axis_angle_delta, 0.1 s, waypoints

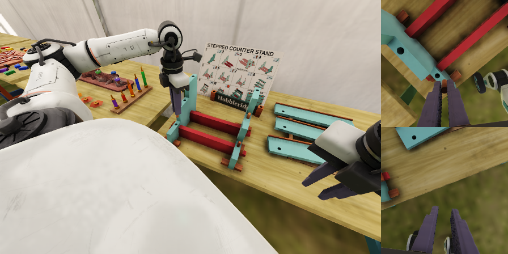R 414 -21 214, 21 -1 -98, -7 -100 0, 23. L 349 441 174, 1 1 -100, -12 -99 -1, 10. Base. Head 52 46. Camera 120 63 528, 43 55 -72, 78 -62 0

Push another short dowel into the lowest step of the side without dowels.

right position: 0.0 0.0 0.0; rotation: -0.48 -0.87 -0.12 0.4
left position: -0.7 1.8 -4.2; rotation: 0.00 0.00 1.00 3.0; gripper: 0.0
base: 0.0 0.0 0.0
head: -0.1 0.0
